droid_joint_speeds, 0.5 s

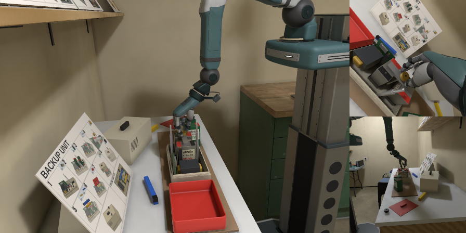R joints -1 59 119 -35 -2, 534 25 148, 0 -2 -100, 100 6 0, 5, tips -1 33 124, 31 61 126, 6 45 69. Torso joints 952. Camera 785 1007 587, -20 -92 -35, -97 23 -5

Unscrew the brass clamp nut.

[0.00, 0.00, 0.00, 0.00, 0.00, 0.92, 0.032, 0.005, -0.003, -0.028, -0.005, -0.003, 0.000, 0.000, 0.000, 0.000]
